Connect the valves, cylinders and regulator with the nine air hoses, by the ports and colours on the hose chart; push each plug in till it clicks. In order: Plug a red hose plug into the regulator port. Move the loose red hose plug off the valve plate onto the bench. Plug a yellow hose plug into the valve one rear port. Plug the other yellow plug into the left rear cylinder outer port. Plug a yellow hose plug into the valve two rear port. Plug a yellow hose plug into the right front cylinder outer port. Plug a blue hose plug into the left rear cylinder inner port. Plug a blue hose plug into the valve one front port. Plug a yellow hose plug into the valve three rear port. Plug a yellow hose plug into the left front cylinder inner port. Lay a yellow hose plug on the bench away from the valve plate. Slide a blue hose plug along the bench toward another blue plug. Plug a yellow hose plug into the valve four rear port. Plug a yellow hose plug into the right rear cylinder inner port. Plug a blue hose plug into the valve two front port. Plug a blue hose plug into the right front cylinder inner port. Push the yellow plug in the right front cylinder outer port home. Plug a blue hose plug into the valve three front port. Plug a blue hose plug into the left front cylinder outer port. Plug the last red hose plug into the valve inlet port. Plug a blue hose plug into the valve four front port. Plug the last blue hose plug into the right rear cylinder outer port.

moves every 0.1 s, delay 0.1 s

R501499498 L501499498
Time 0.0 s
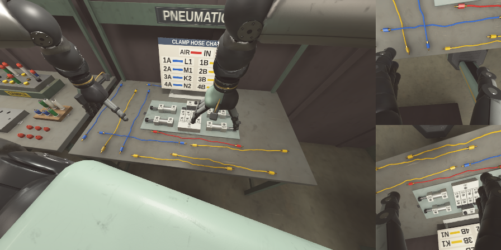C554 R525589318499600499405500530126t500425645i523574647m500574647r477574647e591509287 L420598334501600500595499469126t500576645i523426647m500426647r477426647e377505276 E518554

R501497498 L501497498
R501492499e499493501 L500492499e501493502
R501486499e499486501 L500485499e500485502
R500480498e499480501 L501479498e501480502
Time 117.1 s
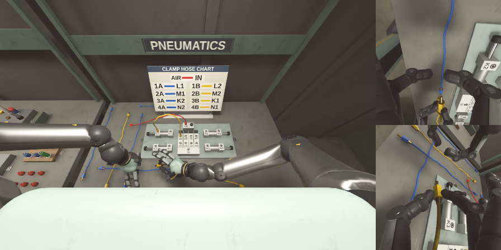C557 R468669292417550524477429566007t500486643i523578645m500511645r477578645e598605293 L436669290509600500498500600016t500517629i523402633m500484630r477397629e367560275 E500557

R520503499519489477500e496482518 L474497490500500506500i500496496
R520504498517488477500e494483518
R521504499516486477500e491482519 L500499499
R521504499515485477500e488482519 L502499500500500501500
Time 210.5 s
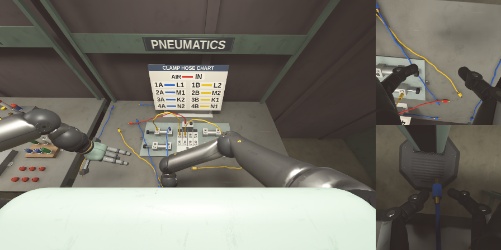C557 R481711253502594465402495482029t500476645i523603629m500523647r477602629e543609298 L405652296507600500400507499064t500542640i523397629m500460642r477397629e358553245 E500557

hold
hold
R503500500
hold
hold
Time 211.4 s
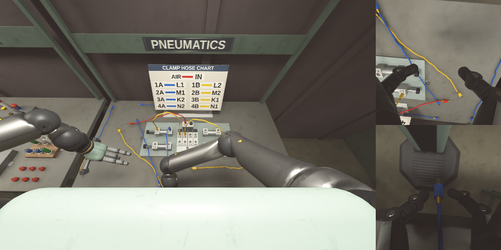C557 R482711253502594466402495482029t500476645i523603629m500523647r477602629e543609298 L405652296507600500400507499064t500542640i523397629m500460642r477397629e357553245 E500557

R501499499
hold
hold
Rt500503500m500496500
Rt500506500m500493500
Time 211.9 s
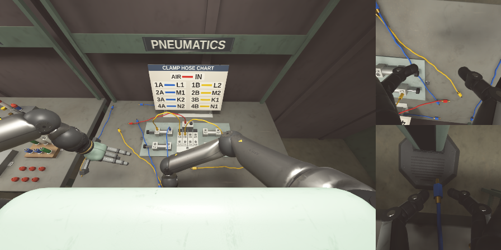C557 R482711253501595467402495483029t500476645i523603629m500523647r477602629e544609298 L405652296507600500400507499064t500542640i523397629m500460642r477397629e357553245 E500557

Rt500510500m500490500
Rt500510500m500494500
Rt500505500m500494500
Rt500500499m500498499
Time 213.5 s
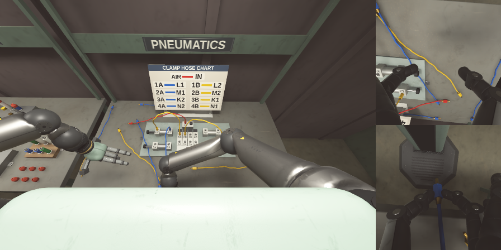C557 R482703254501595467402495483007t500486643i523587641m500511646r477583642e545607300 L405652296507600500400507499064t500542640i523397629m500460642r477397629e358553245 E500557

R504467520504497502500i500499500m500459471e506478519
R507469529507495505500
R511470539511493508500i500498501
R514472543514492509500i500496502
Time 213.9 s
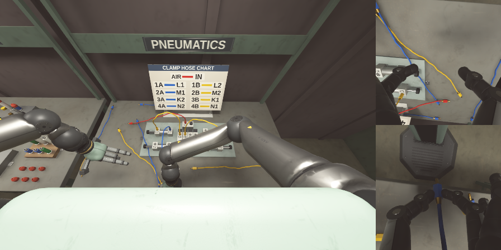C557 R484690265497597475403491477007t500486643i523585642m500511646r477577645e549598308 L405652296507600500400507499064t500542640i523397629m500460642r477397629e358553245 E500557

R514474544515491509500
R515474545516490509500
R514474545517491509500i500497501e533472512
R514474545517491508500e533471510
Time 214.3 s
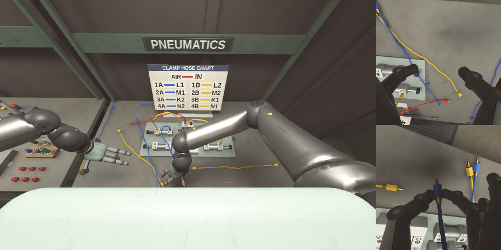C557 R489678285485599497409485461007t500486643i523581644m500511646r477577645e563587315 L405652296507600500400507499064t500542640i523397629m500460642r477397629e357553244 E500557

R515474545518491507500e535474506
R515475545518491507500i500498501e538476502
R514475545518491506500
R513478545518491505500
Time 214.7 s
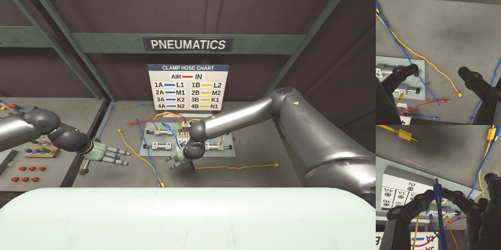C557 R494667306473594519417487446007t500486643i523579645m500511646r477577645e578575318 L405652296507600500400507499064t500542640i523397629m500460642r477397629e357552244 E500557

R510482547518492505500
R503497542514494504500e523496493
R493516533508497502500
R485530524503499501500
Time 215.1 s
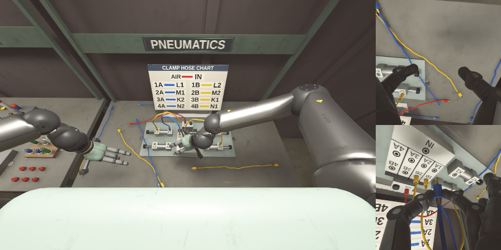C557 R496664326465586536423496436007t500486643i523578645m500511646r477577645e591570316 L405652296507600500400507499064t500542640i523397629m500460642r477397629e357553244 E500557

R483536520
R485533517
R489525513e483512501
R494516508
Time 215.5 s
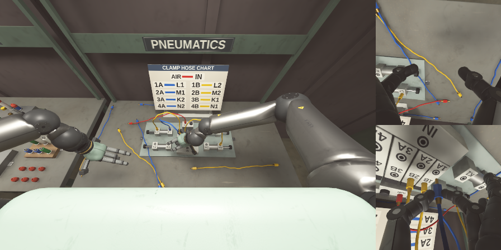C557 R489678335465586538424497435007t500486643i523578645m500511646r477577645e585578315 L405652296507600500400507499064t500542640i523397629m500460642r477397629e357552244 E500557

R498507503
hold
hold
hold
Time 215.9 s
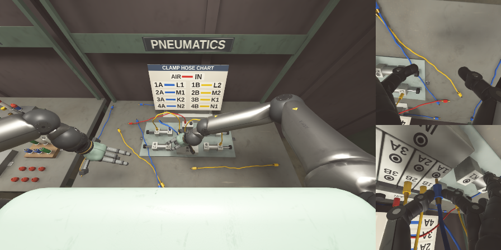C557 R488681336465586538424497435007t500486643i523578645m500511646r477577645e582580316 L405652296507600500400507499064t500542640i523397629m500460642r477397629e357552244 E500557

hold
hold
R501499498
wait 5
R501501500498500500500
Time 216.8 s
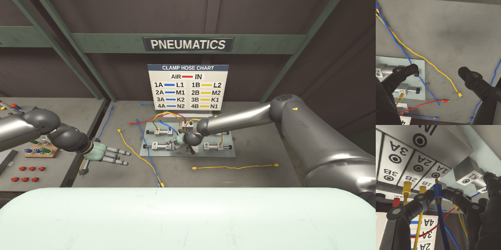C557 R488681336465586538424497435007t500486643i523578645m500511646r477577645e582580316 L405652296507600500400507499064t500542640i523397629m500460642r477397629e357552244 E500557

R501502501497500500500
R501503501
R501503500
R501504499
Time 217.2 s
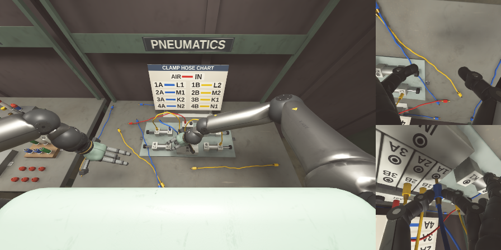C557 R488682337465587535424495436007t500486643i523578645m500511646r477577645e582580316 L405652296507600500400507499064t500542640i523397629m500460642r477397629e357552244 E500557

R501504499
R501504498
R501504499
R501503499
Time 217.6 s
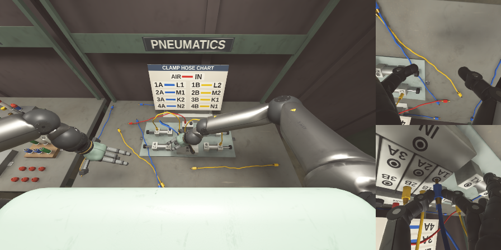C557 R488684337465587535424495435007t500486643i523578645m500511646r477577645e581581315 L405652296507600500400507499064t500542640i523397629m500460642r477397629e357552244 E500557

hold
R501501499
hold
hold
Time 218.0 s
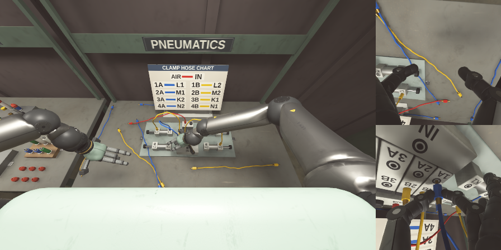C557 R488684337465587535424495435007t500486643i523578645m500511646r477577645e581582315 L405652296507600500400507499064t500542640i523397629m500460642r477397629e357553244 E500557

R501504499
R501508498
R502510498
R502509498m500458470 L501499499
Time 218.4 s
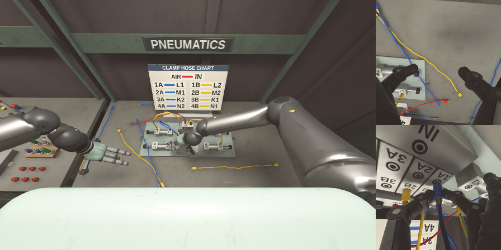C557 R488686337465586536424495436007t500486643i523578645m500511646r477577645e581583315 L405652296507600500400507499064t500542640i523397629m500460642r477397629e357553244 E500557

R502511498
R503513498t500528484m500457469
R503513497
hold
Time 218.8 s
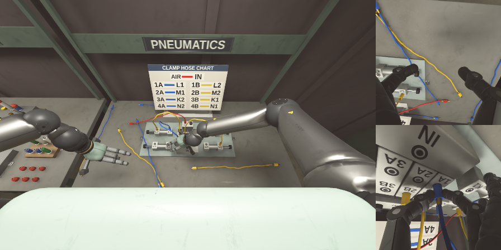C557 R488688337464586536424495436007t500487643i523578645m500512645r477577645e580584315 L405652296507600500400507499064t500542640i523397629m500460642r477397629e357553245 E500557

hold
R502505498t500515493m500475487
R501502498t500499500m500499500
Rm500499500
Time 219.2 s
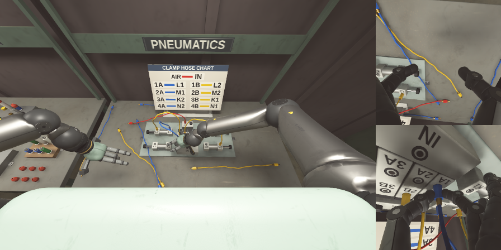C557 R488687337464586536424495436008t500486643i523578645m500512646r477577645e581584315 L405652296507600500400507499064t500542640i523397629m500460642r477397629e357553245 E500557

R501501499m500500499
R501495498t500500499m500500499
R502488497t500499500i500502499m500501500r500502499e500492503
R503483496t500495500i500503499m500504500r500503499
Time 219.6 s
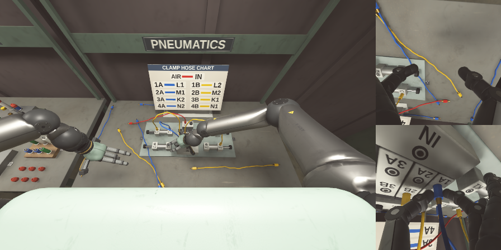C557 R488686336465587535424495436013t500484643i523578645m500514646r477577645e581583314 L405652296507600500400507499064t500542640i523397629m500460642r477397629e357552244 E500557

R505479494t500490501i500513493m500509500r500514493
R508475491t500491501i500514492r500517491
R510471489t500495501i500513492r500516490
R510465488i500513491m500502501r500511492e512480503
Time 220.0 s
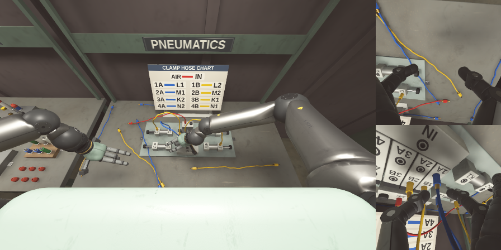C557 R491677334464587535424495435028t500476644i523590639m500522646r477593637e585579316 L405652296507600500400507499064t500542640i523397629m500460642r477397629e357552244 E500557

R510461488t500500501i500510492e511476504
R510460488i500507494
R510459488r500504496
R511460488i500502498
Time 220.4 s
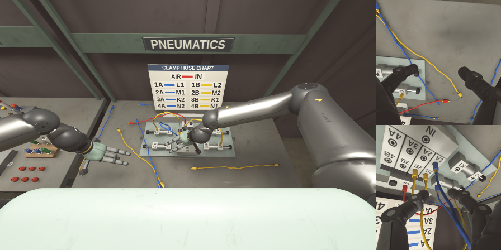C557 R495660329464586535424495435030t500475645i523601630m500523647r477600632e590569316 L405651296507600500400507499064t500542640i523397629m500460642r477397629e357552244 E500557

R511460488
R510460488500500499500r500504496e503472503
R509463489r500504496e501469504
R506477493e500481501
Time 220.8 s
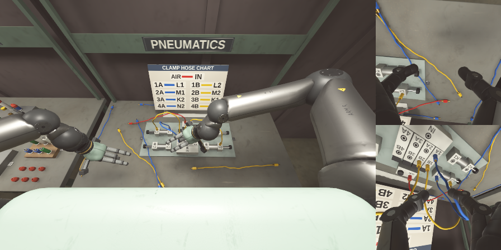C557 R499643324464586535424495435030t500476645i523602629m500523647r477599632e594559317 L405652296507600500400507499064t500542640i523397629m500460642r477397629e357553244 E500557

R503492497
hold
hold
R511502492493508507500 L522506499500508501500t500497495m500503495
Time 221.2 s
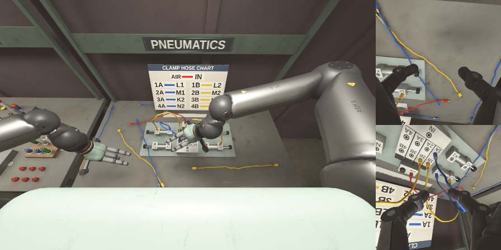C557 R500639323465587535424495435030t500476645i523602629m500523647r477599632e594554317 L405652296507600500400507499064t500542640i523397629m500460642r477397629e357553244 E500557

R521505485485517513500 L542513499501517501500t500493491m500507491
R528506484482520516500 L551516499501520501500t500490490m500509490e513505555
R528507484481519516500 L551516499501520501500t500491492m500510493
R526506484481519514500 L549515500500520501500t500494496m500510497
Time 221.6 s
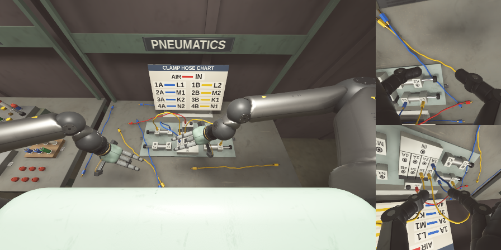C557 R508641318457586526414469459030t500476645i523602629m500523647r477599632e610559309 L422658296506600499403506523047t500534632i523397629m500468632r477397629e360554260 E500557

R524506484480519513500 L548516498500520500500t500496498m500510499
R523506483479519513500 L548516499500520499500t500497500m500510500
R524506483479519512500 L548517499500520500500t500497501m500505500
R525506484478518510500e525498465 L548516499501520500500t500496501m500505500e546517549
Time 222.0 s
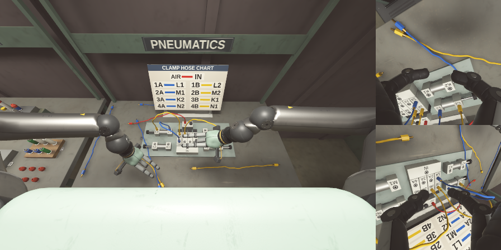C557 R518644311446583514416446498030t500476645i523602629m500523647r477599632e627563292 L443665296505600497414505551030t500528628i523397629m500480631r477397629e372560285 E500557

R526507484477518510500e521496467 L550516499501521500500t500494501m500504500
R525507484476518509500 L549516500500520500500
R524507484476517508500 L548516499500520500500t500495500
R524506484475517507500 L548516499500520500500t500496500
